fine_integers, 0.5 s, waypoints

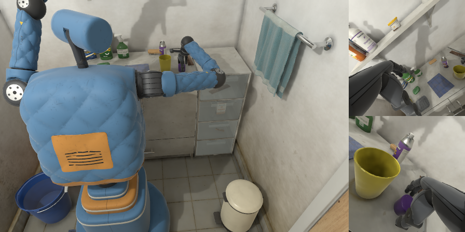R 612 -430 830, 0 0 -100, 100 1 0, 69, tips 17 6 124, 28 90 125, 6 91 125, -17 91 121. L 496 -49 1285, 0 0 -100, -100 0 0, 96, tips 17 13 122, 29 -106 123, 6 -107 125, -18 -107 121. Camera -639 -290 1501, 75 -5 -66, -8 -100 -2
61174,-43049,82999,-22124,-22283,-52,6870,1724,560,12358,2753,9032,12501,560,9128,12451,-1652,9070,12102,49630,-4866,128528,22212,-22209,-49,9600,1686,1263,12196,2906,-10597,12349,560,-10689,12459,-1799,-10702,12099

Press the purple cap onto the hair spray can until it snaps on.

61182,-43056,82738,-22130,-22274,-57,5378,1729,1349,12359,2722,8299,12498,560,8176,12452,-1611,8118,12100,49646,-4871,128517,22213,-22203,-27,9600,1686,1263,12196,2906,-10596,12349,560,-10689,12459,-1799,-10702,12099
